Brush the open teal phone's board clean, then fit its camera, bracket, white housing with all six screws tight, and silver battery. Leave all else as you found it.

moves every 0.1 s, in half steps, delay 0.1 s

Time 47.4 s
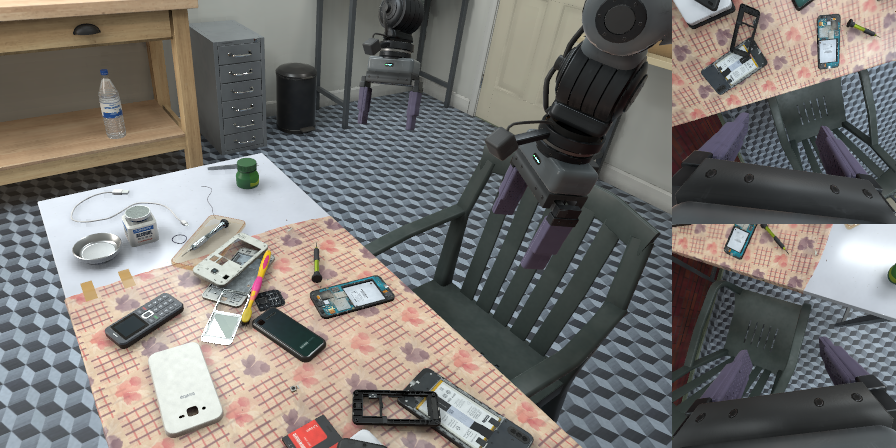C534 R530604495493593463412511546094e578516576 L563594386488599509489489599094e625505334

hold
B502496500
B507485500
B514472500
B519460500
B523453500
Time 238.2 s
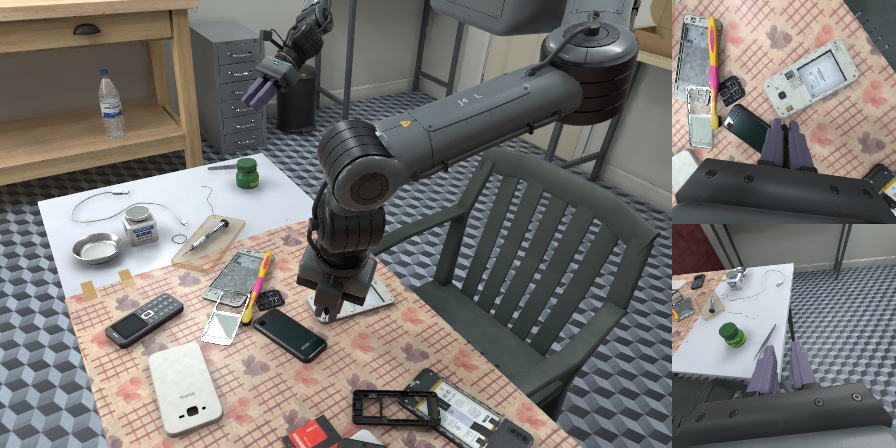C534 R454616544442558443430500571022e500535649 L503635391492595530596516475010e573543396

L500502500
L500504500
L498502504
L497500508
L498500510
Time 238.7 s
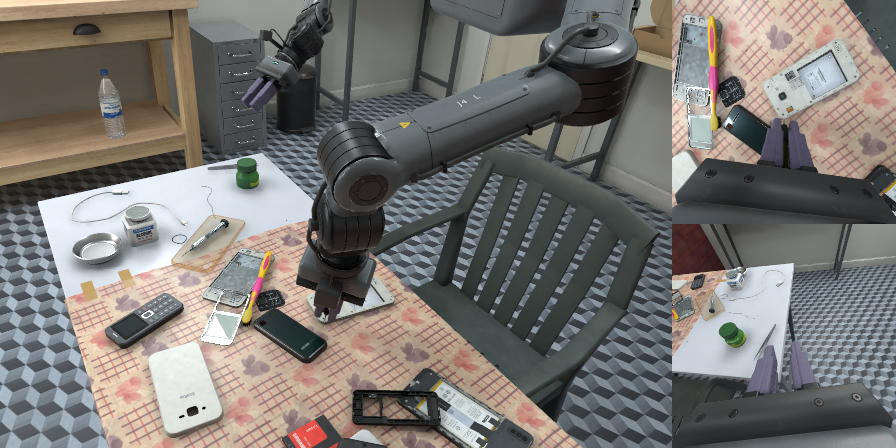C534 R454616544442558443430500571022e500535649 L503635392492595530596516475010e573543396

L498500510
L498500507
L498500504
L498500504
hold
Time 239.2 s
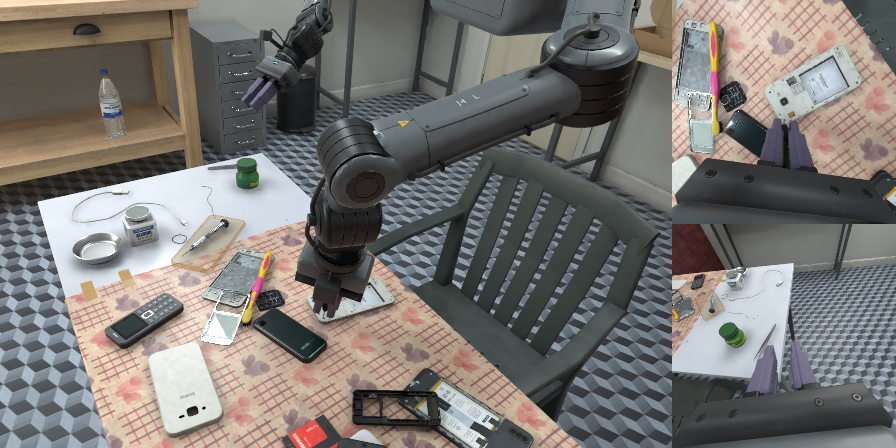C534 R454616544442558443430500571022e500535649 L503635394492595530596516475010e573543396

hold
hold
L500498497
hold
hold
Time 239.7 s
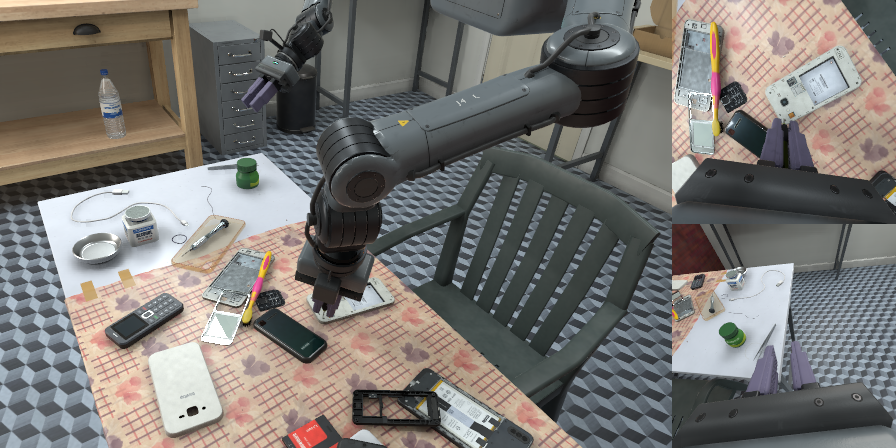C534 R454616544442558443430500571022e500535649 L503635394492595530596516475010e573543396

L501500499
hold
L500500497
L500502497
hold
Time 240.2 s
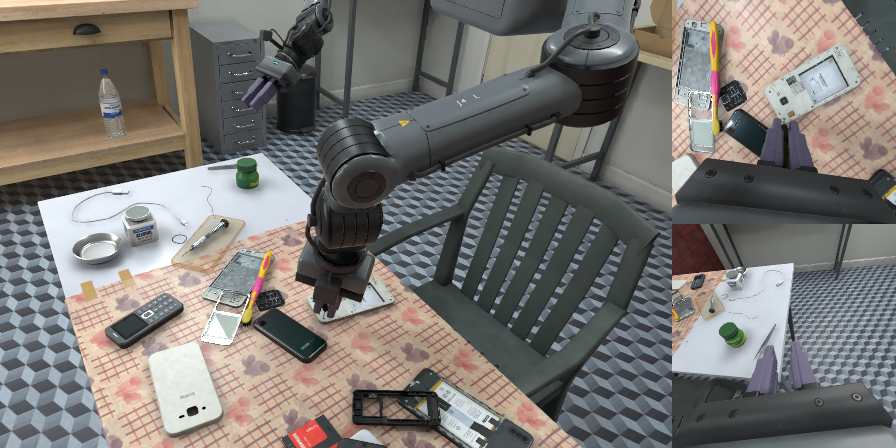C534 R454616544442558443430500571022e500535649 L503635393492595530596516475010e573543396

hold
hold
hold
hold
hold
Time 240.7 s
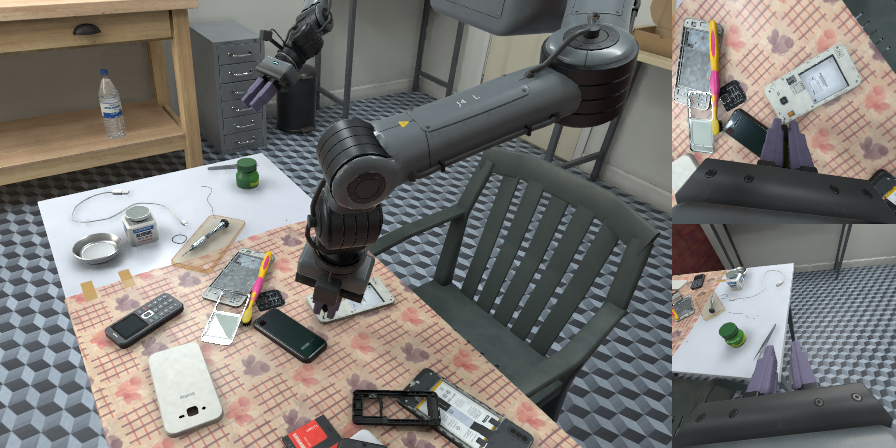C534 R454616544442558443430500571022e500535649 L503635393492595530596516475010e573543396

hold
hold
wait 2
L499498501489500497500
L498498504478500494500
L497498506472500493500
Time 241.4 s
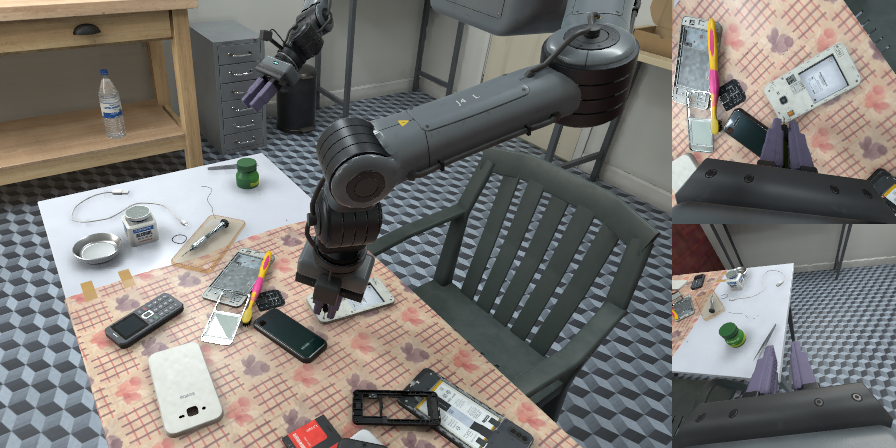C534 R454616544442558443430500571022e500535649 L503635393493597524596513474010e573543396

L500498506472500493500
L500498506473500492500e486490502
L498500504478500491500
L497500500487500495500
L501500499496500498500
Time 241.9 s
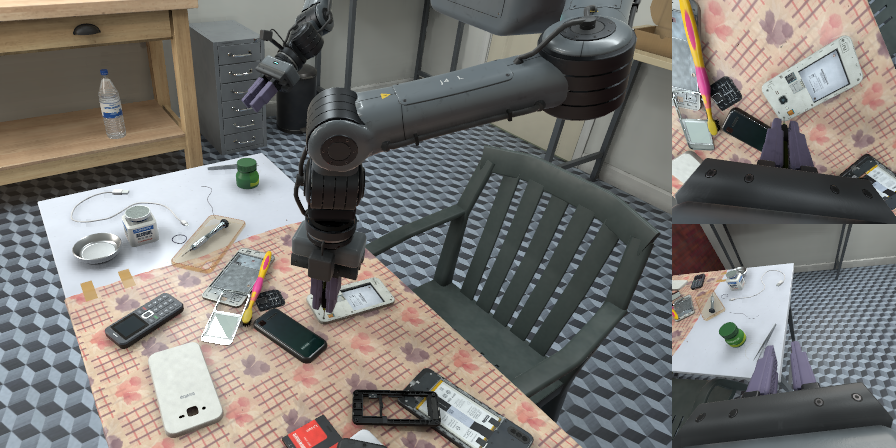C534 R454616544442558443430500571022e500535649 L502635395500600501596500473010e570541396

hold
L502500496
L499500499
hold
hold
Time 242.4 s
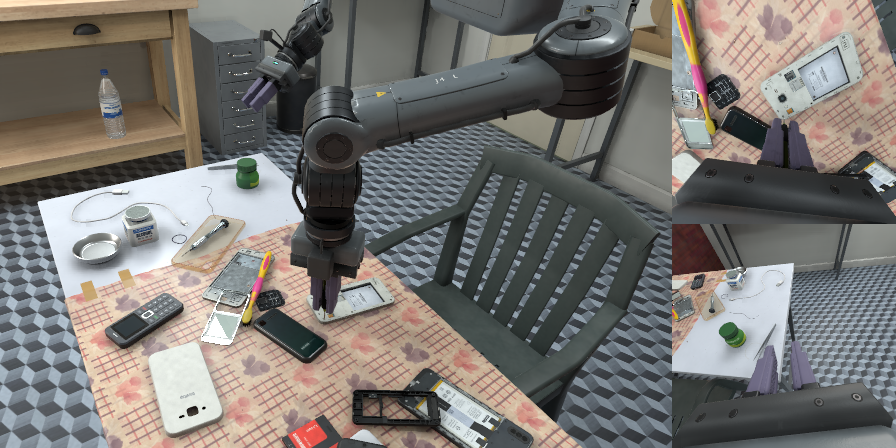C534 R454616544442558443430500571022e500535649 L502635394500600500596500473010e571541396

L500498503
hold
L499500501
L499502501
L500502503
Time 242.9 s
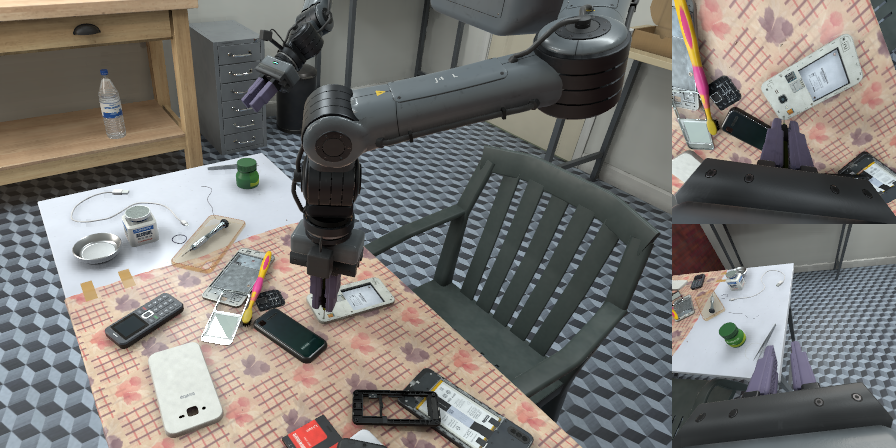C534 R454616544442558443430500571022e500535649 L502635395500600500596500473010e570541396

hold
hold
hold
hold
hold
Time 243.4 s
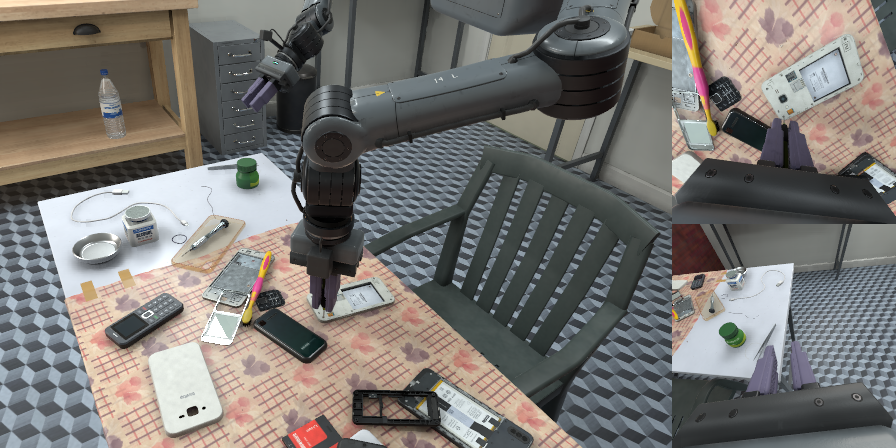C534 R454616544442558443430500571022e500535649 L502635395500600500596500473010e570541396

hold
L499498501
L500498503
hold
hold
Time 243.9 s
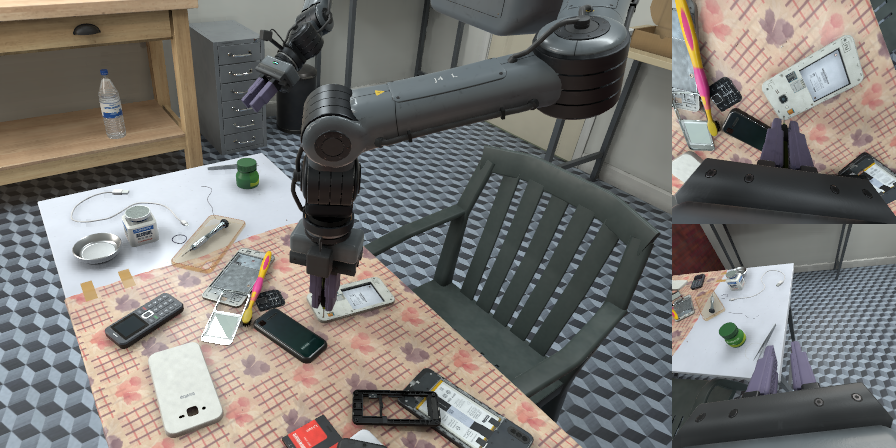C534 R454616544442558443430500571022e500535649 L502635395500600500596500473010e570541396

L499500501
hold
L500500503
L500500503
hold
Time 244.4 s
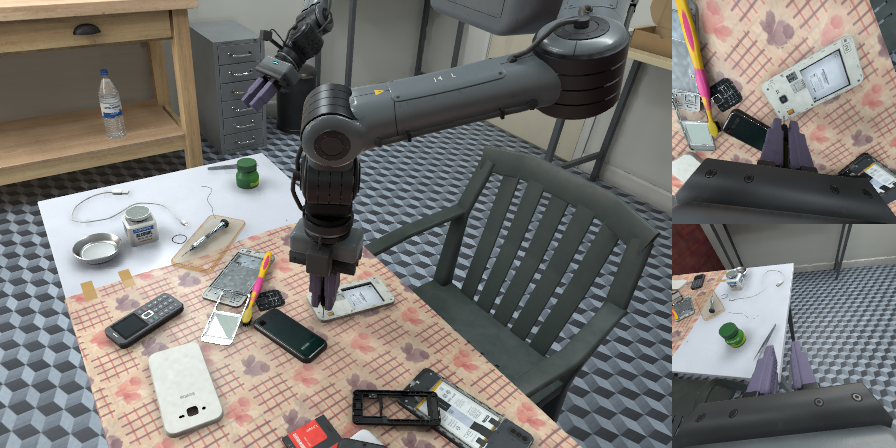C534 R454616544442558443430500571022e500535649 L502635396500600500596500473010e570541396

hold
hold
hold
hold
hold
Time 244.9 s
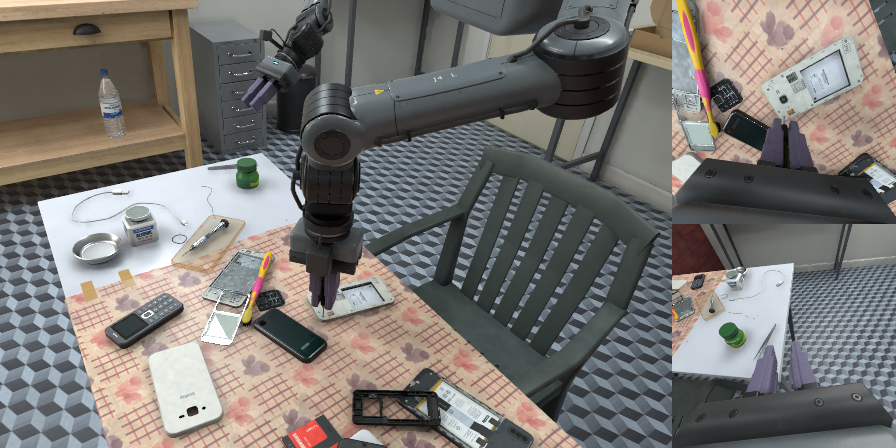C534 R454616544442558443430500571022e500535649 L502635396500600500596500473010e570541396

hold
L500500503
hold
hold
hold
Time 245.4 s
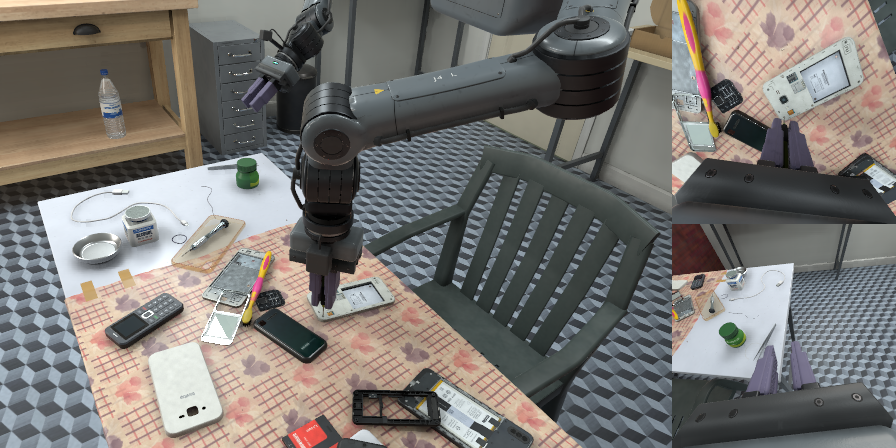C534 R454616544442558443430500571022e500535649 L502635396500600500596500473010e570541396

hold
hold
hold
L500500503
hold
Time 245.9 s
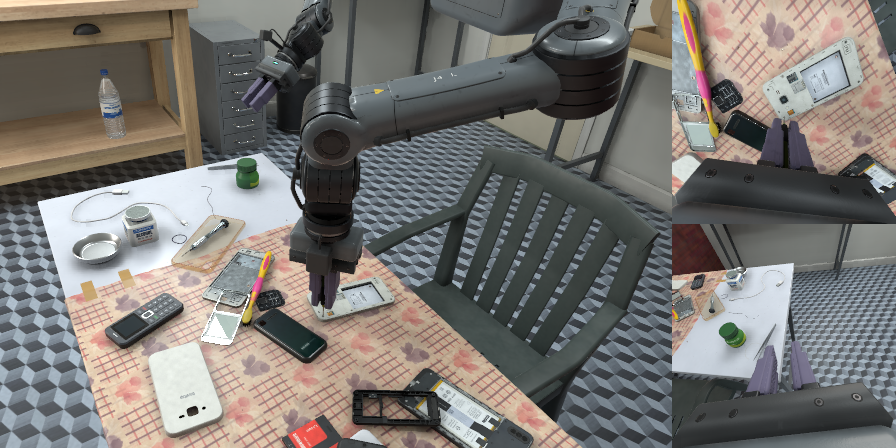C534 R454616544442558443430500571022e500535649 L502634396500600500596500473010e570541396

hold
hold
hold
hold
hold
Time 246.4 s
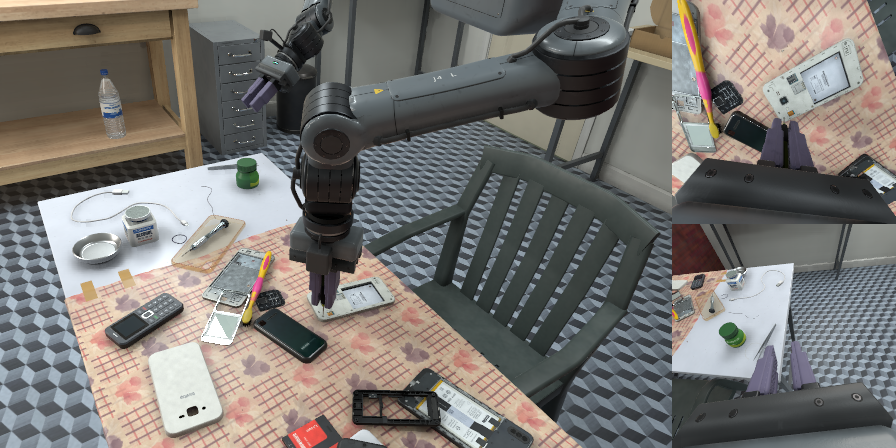C534 R454616544442558443430500571022e500535649 L502635396500600500596500473010e570541396

hold
hold
hold
L500502500
hold
hold
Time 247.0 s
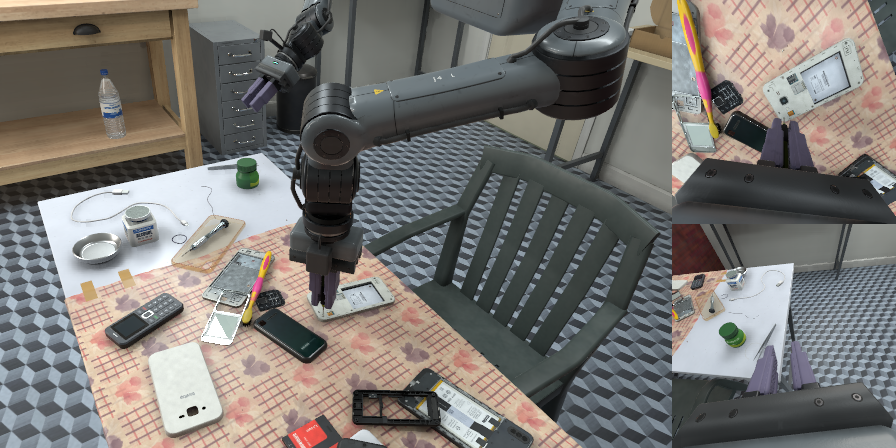C534 R454616544442558443430500571022e500535649 L502635396500600500596500473010e570541396

hold
hold
hold
L500502500
hold
hold
L500502500
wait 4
L501504499
hold
hold
hold
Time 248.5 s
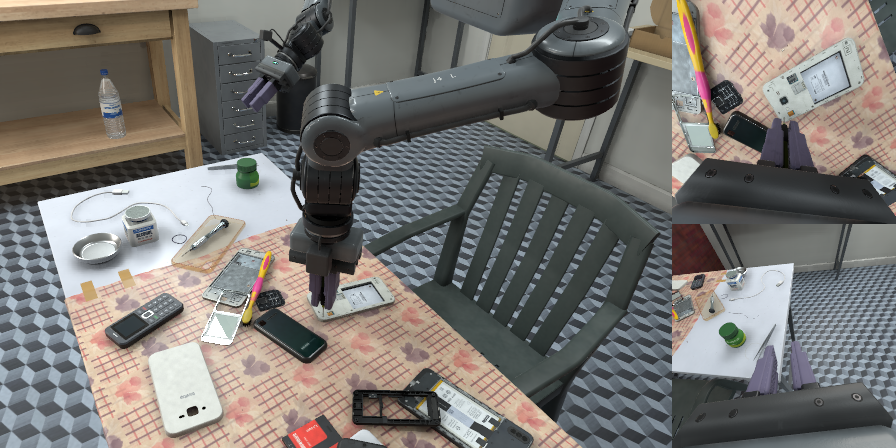C534 R454616544442558443430500571022e500535649 L502635396500600500596500473010e570541396

L501506501500550500500
L501508501500598500500
L501508501500614500500e493484498
L501508501500616500500e493480498
L503508503499618501500e492482497
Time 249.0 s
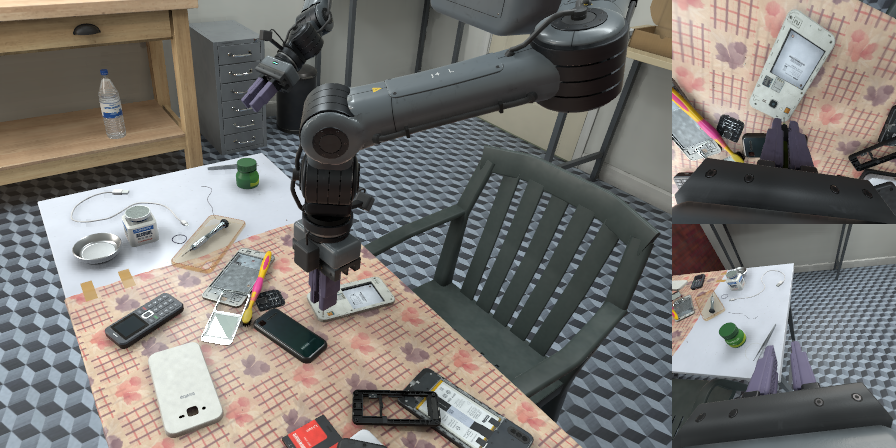C534 R454616544442557443430500571022e500535649 L502635396500600501547500412010e569538396

L503508503499618501500
L503508503500616500500
L503508503500618500500
L503508503499618499500
L503508503499618499500e489480502
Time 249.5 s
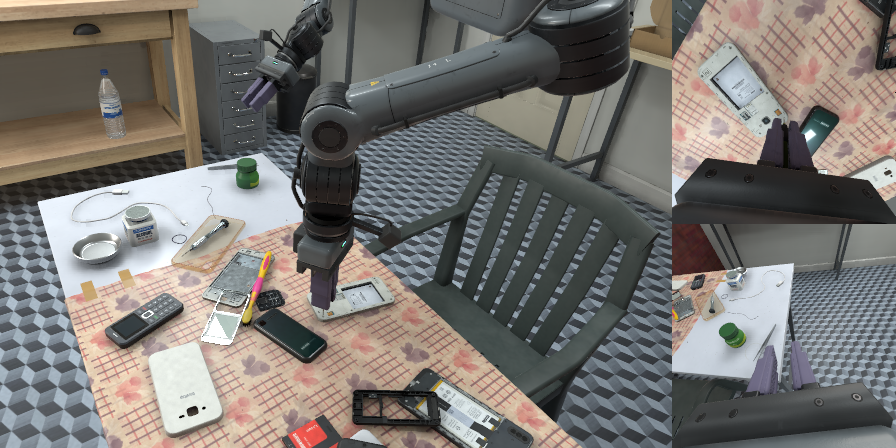C534 R454616543442557443430500571022e500535649 L502635397500600500442500419010e568533396

L503508503500618500500e490476501
L503508503500616500500e490480501
L503508503500616500500e489480502
L504508502500616500500
L504508502500618500500
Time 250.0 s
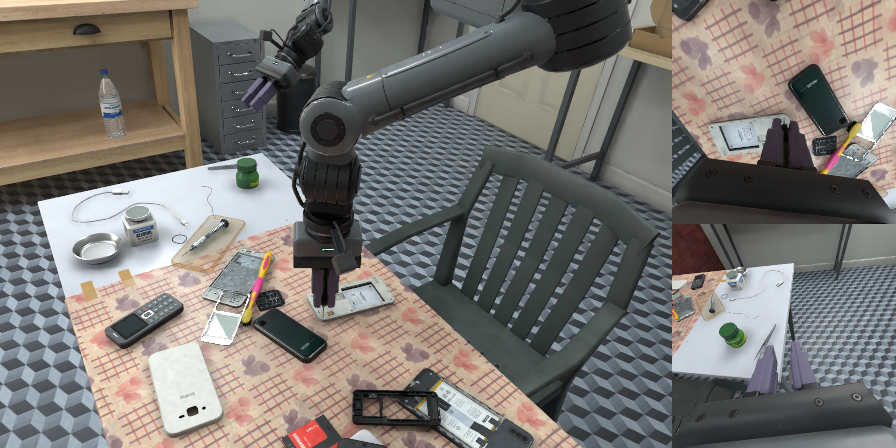C534 R453616544442557443430500571022e500535649 L502635397500600500401500515010e565527396

L504508502500618500500
L503508500500618500500
L503508500500618500500
L503508500499616499500
L503508500499618499500e494502503
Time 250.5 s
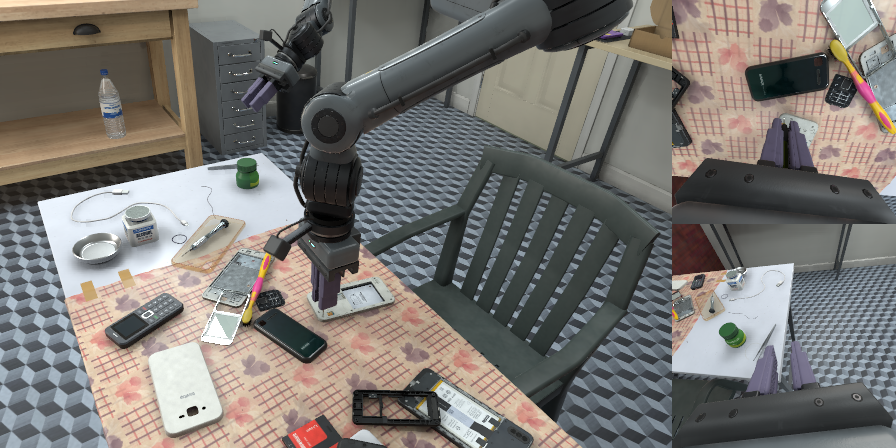C534 R454616544442558443430500571022e500535649 L502635397500600500460500592010e563523397

L503508500500618500500e497504500
L503508500500616500500e497502500
L501508501500618500500e500508500
L501508501500618500500e496502501
L501508501500616500500e497500503
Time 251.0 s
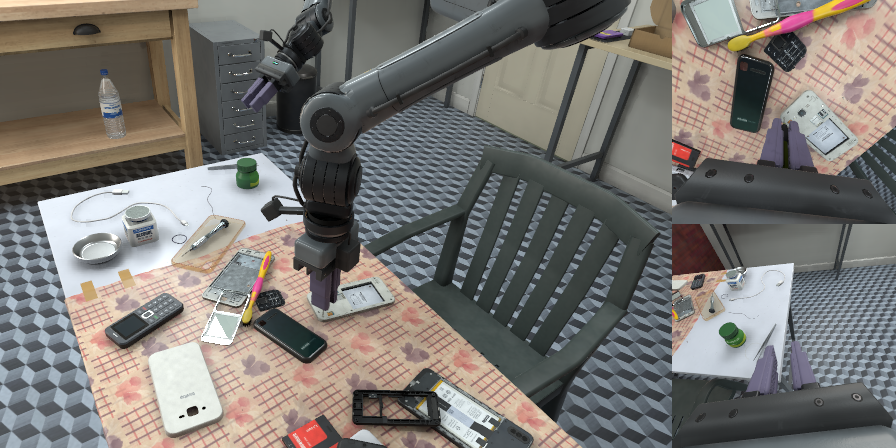C534 R454616544442557443430500571022e500535649 L502635396500600500572500569010e562521397

L501508501500610500500e493500501
L501508501500568500500
L501508501500524500500
hold
hold
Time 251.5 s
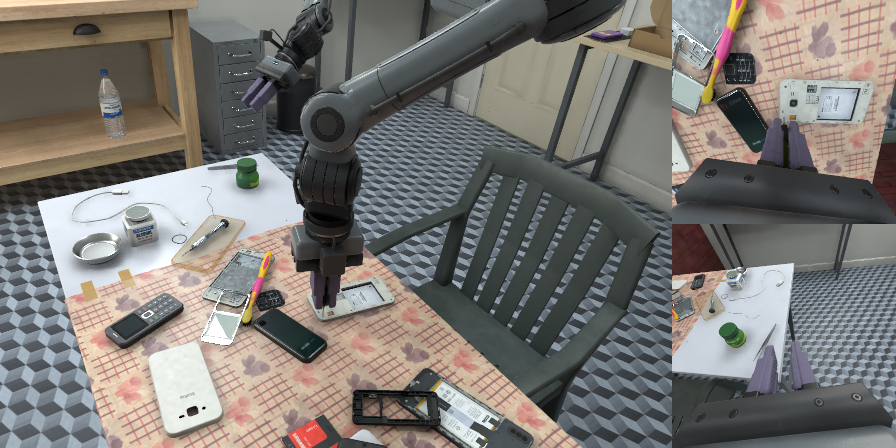C534 R454616544442558443430500571022e500535649 L502635396500600500597500523010e562521397

L501504501
L500502500
L500500500
L500498500500492500500
L500498500500452500500
L500500500500408500500
L503500500500388500500
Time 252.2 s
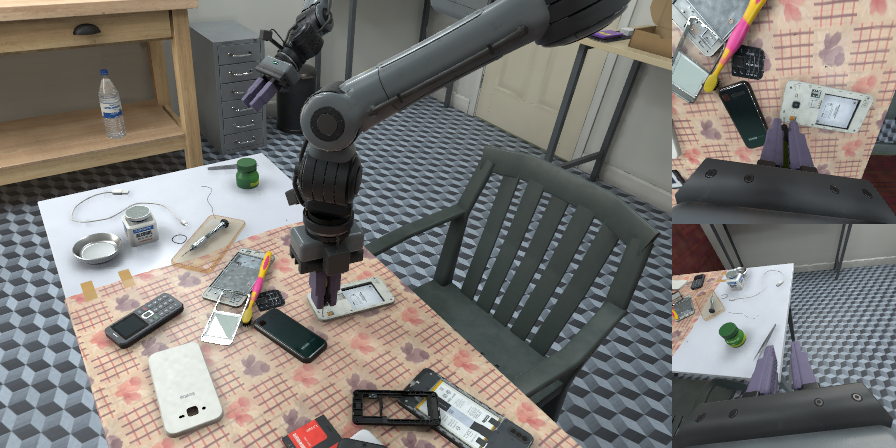C534 R454616544442558443430500571022e500535649 L502635396500600500582500557010e563523397

L501500501500384500500
L500500500500384500500
L500500500500384500500
L501500501500384500500
L501500501500384500500e504516499
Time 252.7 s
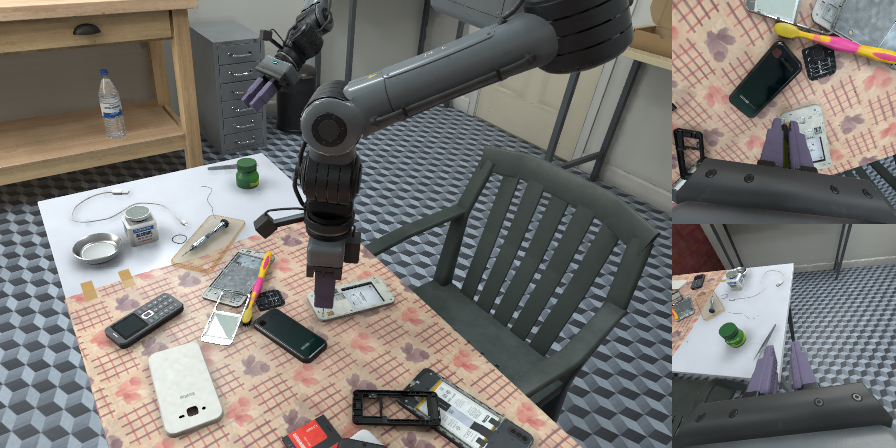C534 R454616544442558443430500571022e500535649 L502635397500600500485500599010e567530395

L499500501500384500500
L497500500500384500500
L500502500500384500500
L499500501500386500500
L500500500500386500500
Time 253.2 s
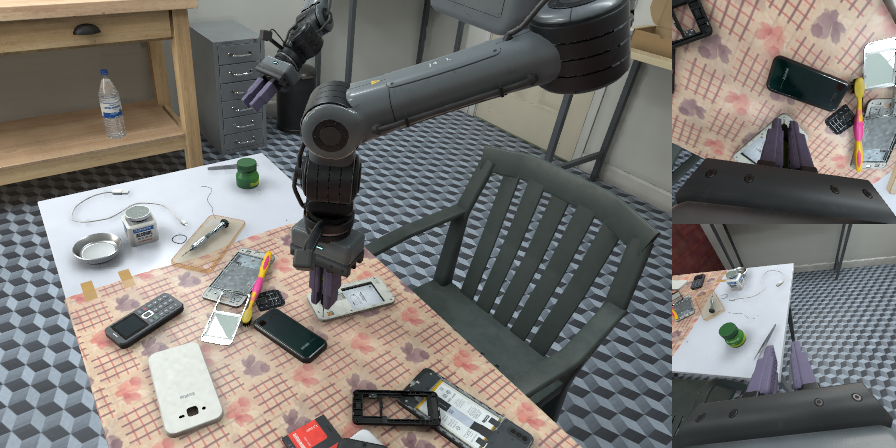C534 R454616544442558443430500571022e500535649 L502635397500600500405500531010e569535395

L500500500500384500500e503514500
L500500500500382500500
L497500500500384500500
L499500499500384500500
L500500500500384500500
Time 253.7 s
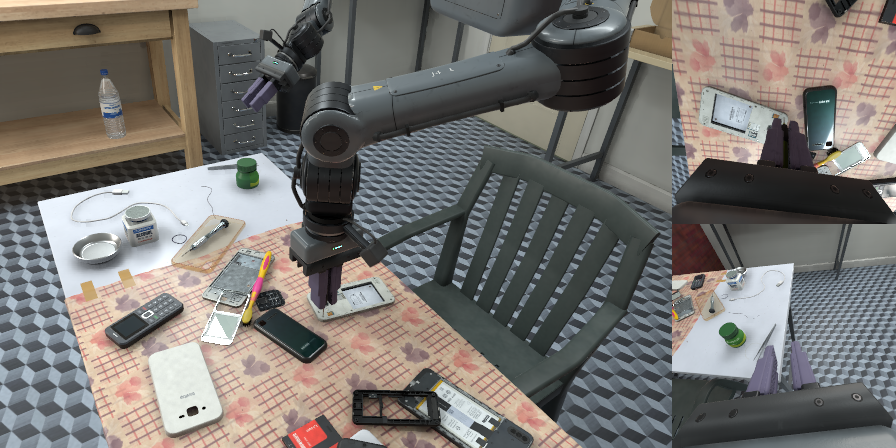C534 R454616544442558443430500571022e500535649 L502635397500600500431500428010e570540396

L500500500500384500500
L500502500500384500500e503510503
L499500499500384500500e500494500
L500500497500384500500
L499500499501384501500e500500500
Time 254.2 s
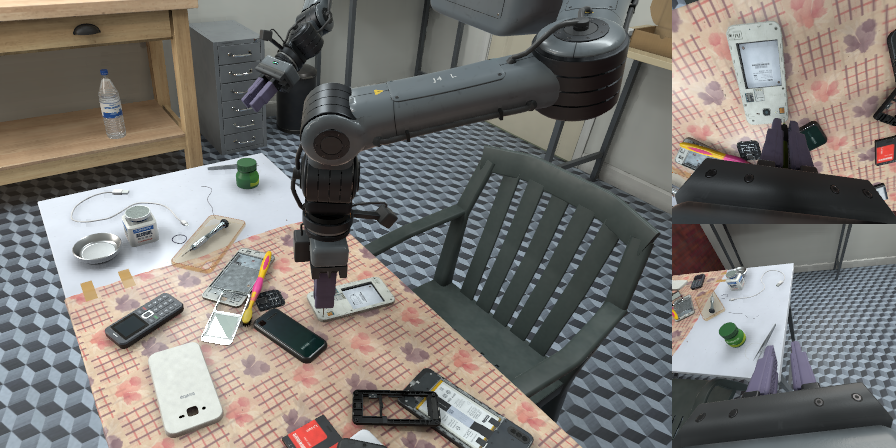C534 R454616544442558443430500571022e500535649 L502635396500600499534499406010e570542397

L501502501501384501500
L500500500500384500500e501508501
L501502499500392500500
L501502499500434500500
L501504501500478500500
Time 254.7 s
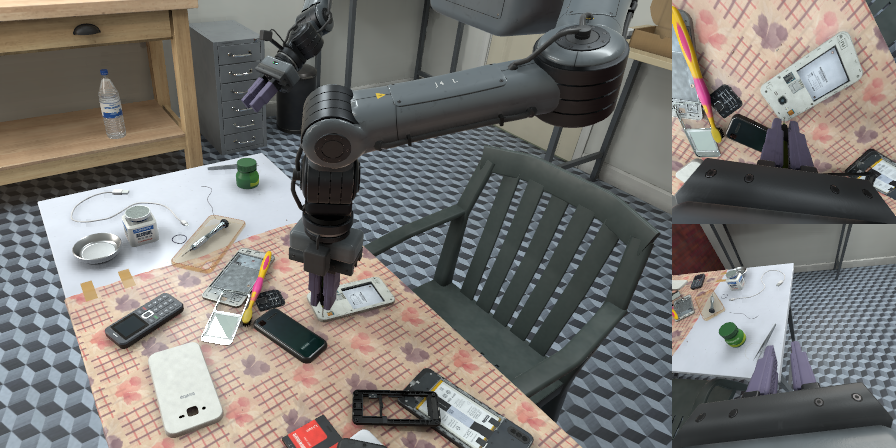C534 R454616544442558443430500571022e500535649 L502635396500600500596500473010e571544397

L501506501
L501508501500508500500
L501508501500550500500
L501508501500594500500
L503508503500614500500e496480496
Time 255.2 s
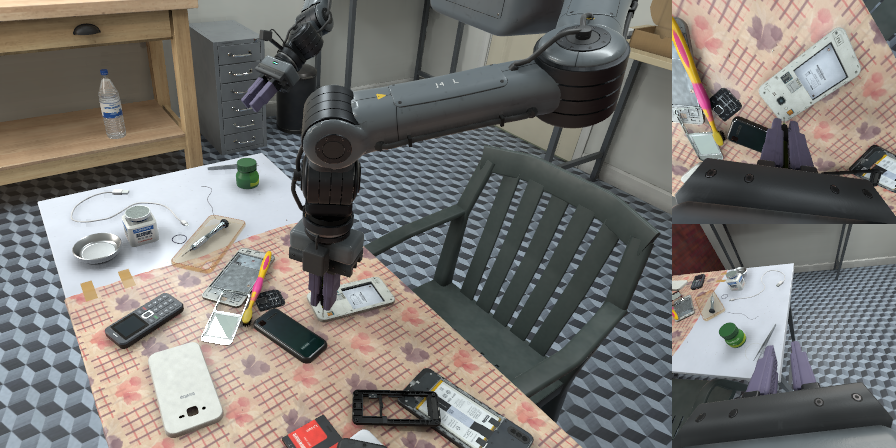C534 R454616544442558443430500571022e500535649 L502635396500600500582500442010e571543397

L503508503500620500500
L503508503499620499500
L503508503499618499500
L503508503500618500500
L503508503500618500500
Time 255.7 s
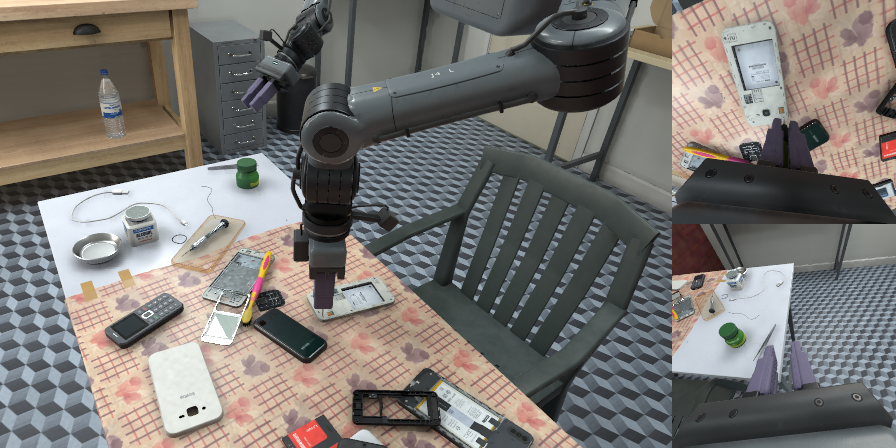C534 R454616544442557443430500571022e500535649 L502635397499600500485500401010e570538396

L503508503499620499500e492480500
L503508503499620499500e487480501
L504508502500620500500
L504508502500618500500
L504508502500618500500
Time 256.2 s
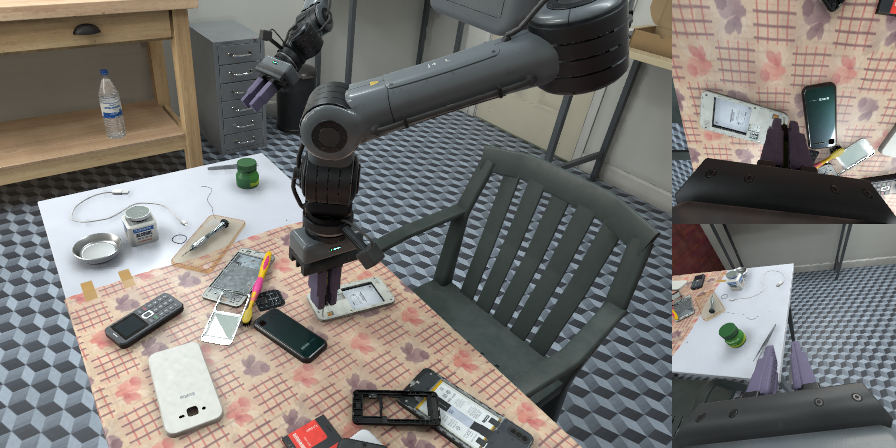C534 R454616544442558443430500571022e500535649 L502635397500600500404500470010e568533395

L504508502499620499500
L504508502499620499500
L503508500500620500500
L503508500500620500500
L503508500500618500500e490474504
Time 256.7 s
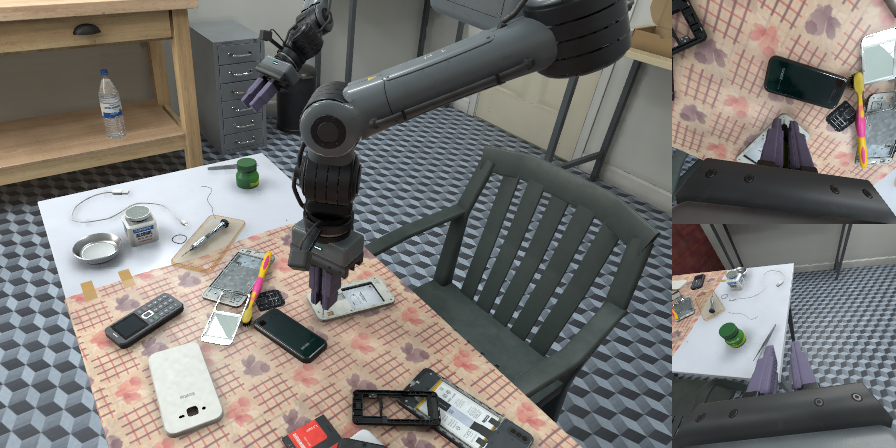C534 R454616544442558443430500571022e500535649 L502635397500600500432500573010e566529396

L503508500500618500500
L503508500500620500500
L503508500499618501500
L503508500500618500500
L503508500500618500500e490488504
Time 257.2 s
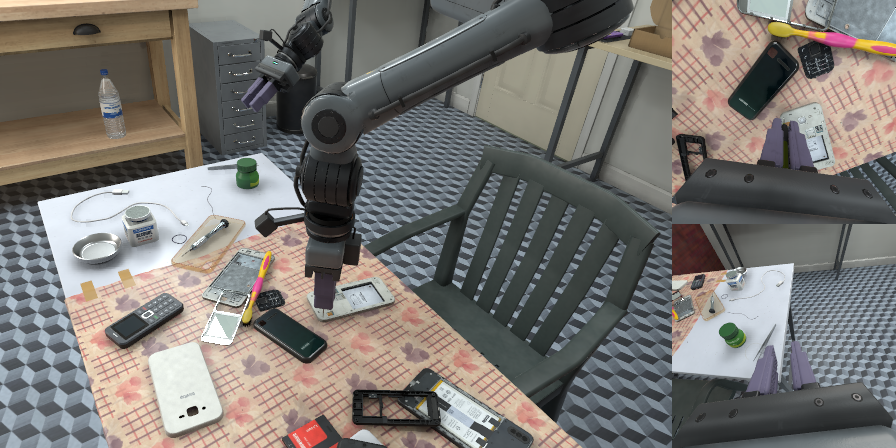C534 R454616544442557443430500571022e500535649 L502635396500600500524500597010e563523396

L501508501500620500500e493494504
L501508501500620500500e499506501
L501508501500612500500e496502501
L501508501500570500500e494498503
hold
